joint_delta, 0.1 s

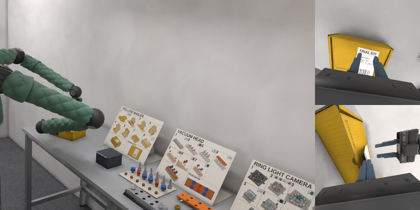R joints 66 17 -113 108 -24 -82 18, 690 157 940, 94 28 -21, 20 6 98, 0. L joints 91 39 -114 98 86 -66 76, 787 185 969, 0 0 -100, 28 -96 0, 35. Torso joints 850. Base. Camera -449 -1721 1704, 72 65 -25, 68 -72 11

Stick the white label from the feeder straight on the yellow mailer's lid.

R500500500500500500500501 L498499500499499501500500 B500500500
